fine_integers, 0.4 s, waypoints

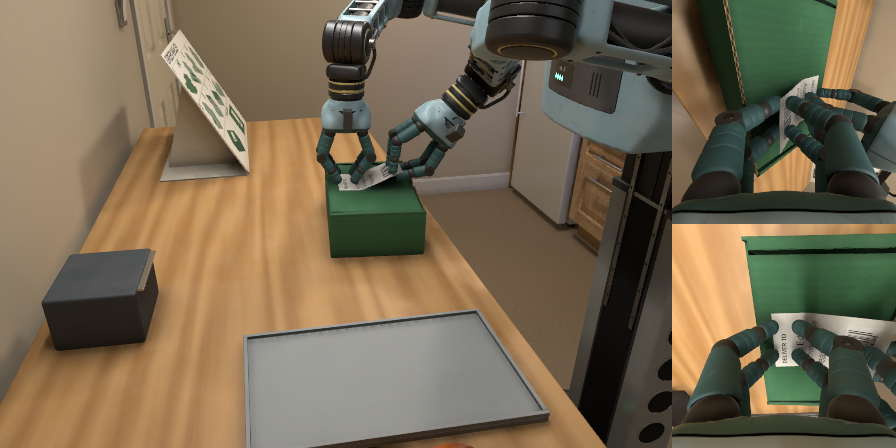R 494 -73 972, 3 0 -100, -99 11 -3, 13, tips 19 -13 131, 19 16 131, -19 16 131, -19 -14 131. L 407 -46 985, 67 -8 -73, 73 -8 68, 1, tips 19 9 130, 19 -8 130, -19 -8 131, -19 9 130. Base. Camera 649 832 1322, -13 -89 -44, -99 16 -2
49388,-7317,97184,-20795,23259,-348,1252,1859,-1284,13054,1857,1588,13067,-1857,1630,13072,-1857,-1358,13058,40672,-4647,98521,18662,16724,6475,85,1885,899,13023,1857,-807,13027,-1857,-774,13137,-1857,856,13022,0,0,0

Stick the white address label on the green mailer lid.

49414,-7439,96284,-20746,23272,-430,1339,1850,-1438,13124,1857,1393,13217,-1857,1474,13138,-1857,-1438,13088,37775,658,101219,20283,17923,4060,3048,1885,2398,13123,1857,-2407,13127,-1857,-3031,12957,-1857,2255,13129,-3,12,3
